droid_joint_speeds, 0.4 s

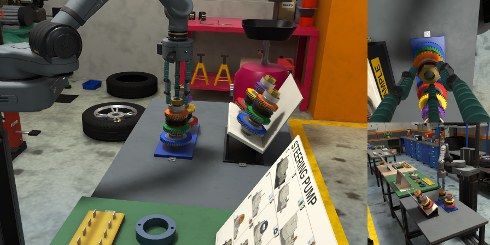R joints 34 -71 40 93 -15 55 -94, 516 153 152, 0 0 -100, -90 -44 0, 49. Torso joints 824. Base. Camera 438 -1122 583, 7 92 -38, 100 -7 2

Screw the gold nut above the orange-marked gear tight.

[-0.04, 0.05, -0.03, 0.06, 0.02, -0.04, -1.65, 0.80, 0.000, 0.000, 0.000, 0.000]
